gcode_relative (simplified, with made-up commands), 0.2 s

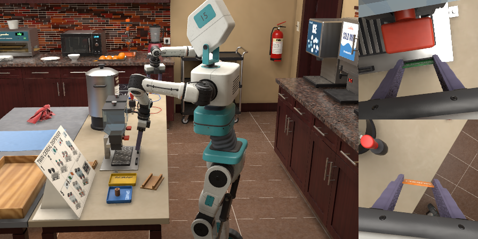R 546 -367 1064, 14 -15 -98, -74 -67 0, 63. L 466 83 844, 19 6 -98, 35 -94 1, 63. Base. Camera -427 1995 1713, 30 -90 -32, -95 -32 0

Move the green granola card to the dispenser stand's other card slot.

T1 G91 G1 X0.0 Y0.0 Z0.0 A0.0 B0.0 C0.0 S56.9
T2 G91 G1 X-0.3 Y0.5 Z14.2 A0.0 B0.0 C0.0 S57.0
